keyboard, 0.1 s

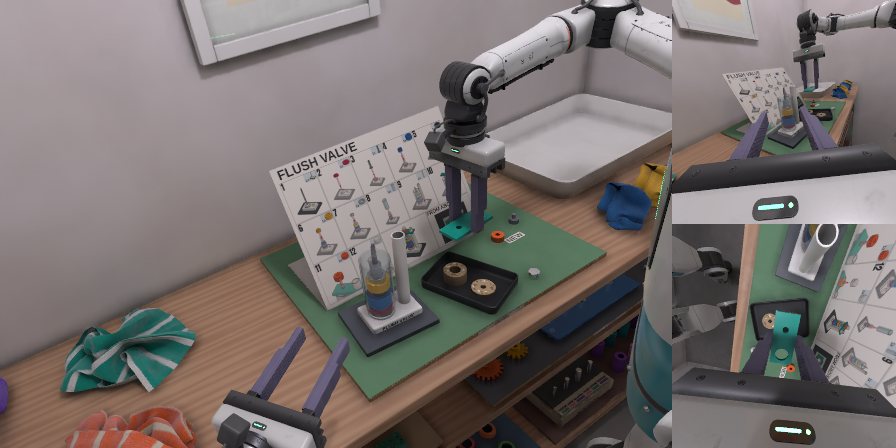R 167 516 742, 1 100 0, -59 1 81, 42. L -102 506 465, 42 0 91, 91 0 -42, 60. Base. Camera 682, -9 55 83, 99 15 0

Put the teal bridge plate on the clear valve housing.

R> a17 r13 s8 e1 x3
